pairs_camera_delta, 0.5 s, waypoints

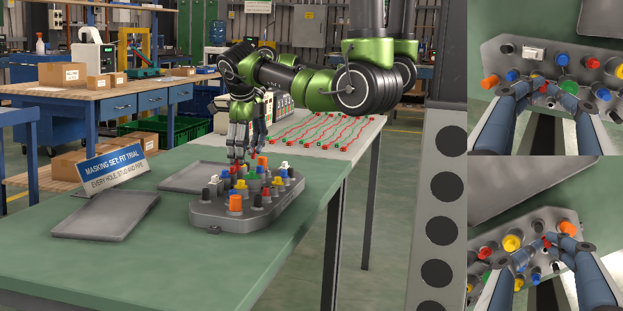R 52 -20 1590, 4 95 31, 61 -27 75, 2, tips 0 -10 145, 12 9 146, -12 9 146. L 12 6 1396, -8 99 10, 28 -7 96, 2, tips 0 10 145, 12 -8 146, -12 -9 146. Base. Camera 430, 3 -98 -22

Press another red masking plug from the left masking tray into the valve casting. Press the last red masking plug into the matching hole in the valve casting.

R: position x=+37 y=+24 z=-24 rotation rx=+0.1 ry=-1.2 rz=-0.3 grip=-2 thumb thumb_x=+0 thumb_y=+1 thumb_z=+0 index index_x=+0 index_y=-1 index_z=+0 middle middle_x=+0 middle_y=-1 middle_z=+0 | L: position x=+87 y=+30 z=-2 rotation rx=-0.2 ry=+4.0 rz=+0.4 grip=-2 thumb thumb_x=+0 thumb_y=-3 thumb_z=-1 index index_x=+0 index_y=+2 index_z=-1 middle middle_x=+0 middle_y=+3 middle_z=-1 | base forward=+0 left=+0 turn_left=+0.0
